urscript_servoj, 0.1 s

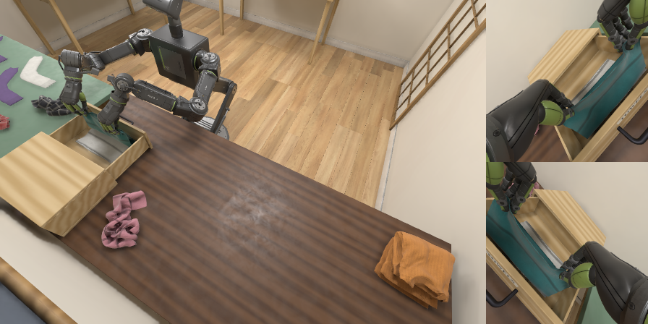R joints 79 27 -50 89 55 -91 29, 591 -114 154, 5 1 -100, 95 31 5, 0, tips 16 39 125, 21 54 127, 3 49 126, -13 47 121, -28 49 109. L joints 83 24 -55 87 56 -89 33, 591 79 155, 5 -1 -100, -95 31 -5, 0, tips 17 -41 125, 22 -54 127, 3 -51 125, -13 -47 122, -28 -49 109. Torso joints 244. Base. Camera 901 856 886, -51 -24 -83, -49 87 5
servoj([1.3872, 0.4692, -0.8656, 1.5486, 0.9593, -1.5877, 0.5041]) # right
rq_move(255) # right
set_thumb([0.016, 0.039, 0.125]) # right
set_index([0.021, 0.054, 0.127]) # right
set_middle([0.003, 0.049, 0.126]) # right
set_ring([-0.013, 0.047, 0.121]) # right
set_little([-0.028, 0.049, 0.109]) # right
servoj([1.4453, 0.4211, -0.9623, 1.5249, 0.9754, -1.5488, 0.5817]) # left
rq_move(255) # left
set_thumb([0.017, -0.041, 0.125]) # left
set_index([0.022, -0.054, 0.127]) # left
set_middle([0.003, -0.051, 0.125]) # left
set_ring([-0.013, -0.047, 0.122]) # left
set_little([-0.028, -0.049, 0.109]) # left
set_torso([0.244])
set_base([0.000, 0.000, 0.0000])

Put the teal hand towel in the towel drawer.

servoj([1.3714, 0.4526, -0.8752, 1.4942, 0.9522, -1.5588, 0.4769]) # right
set_thumb([0.022, 0.083, 0.099]) # right
set_index([0.018, 0.026, 0.112]) # right
set_middle([0.006, 0.034, 0.118]) # right
servoj([1.4303, 0.4039, -0.9721, 1.4681, 0.9692, -1.5212, 0.5523]) # left
set_thumb([0.021, -0.083, 0.099]) # left
set_index([0.018, -0.026, 0.112]) # left
set_middle([0.005, -0.039, 0.118]) # left
set_little([-0.028, -0.050, 0.109]) # left
set_base([0.000, 0.000, -0.0001])
